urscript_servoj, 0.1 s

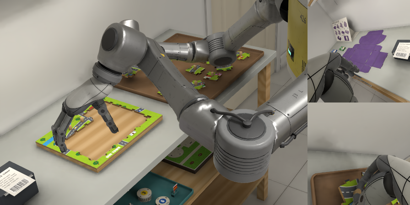R joints 22 36 -5 87 -1 -107 87, 588 -579 846, 0 0 -100, 1 -100 0, 0, tips 18 39 122, 19 63 124, 7 47 75, -11 45 66. L joints 69 56 -52 113 53 -96 78, 694 223 1112, -1 0 -100, -97 -26 1, 104, tips 9 10 133, 25 -112 135, 6 -113 135, -11 -113 131. Torso joints 732. Base. Camera 569 1200 1764, -3 -85 -52, -99 9 -10
servoj([0.3896, 0.6280, -0.0873, 1.5144, -0.0130, -1.8735, 1.5233]) # right
rq_move(255) # right
set_thumb([0.018, 0.039, 0.122]) # right
set_index([0.019, 0.063, 0.124]) # right
set_middle([0.007, 0.047, 0.075]) # right
set_ring([-0.011, 0.045, 0.066]) # right
servoj([1.2104, 0.9836, -0.9155, 1.9665, 0.9336, -1.6748, 1.3616]) # left
rq_move(0) # left
set_thumb([0.009, 0.010, 0.133]) # left
set_index([0.025, -0.112, 0.135]) # left
set_middle([0.006, -0.113, 0.135]) # left
set_ring([-0.011, -0.113, 0.131]) # left
set_torso([0.732])
set_base([0.000, 0.000, 0.0000])

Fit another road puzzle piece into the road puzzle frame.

servoj([0.3605, 0.6672, -0.1177, 1.6056, 0.0509, -1.8028, 1.3955]) # right
set_thumb([0.018, 0.042, 0.122]) # right
set_index([0.019, 0.060, 0.122]) # right
set_middle([0.007, 0.047, 0.074]) # right
servoj([1.2103, 0.9829, -0.9164, 1.9650, 0.9326, -1.6740, 1.3611]) # left
set_base([0.000, 0.000, -0.0002])
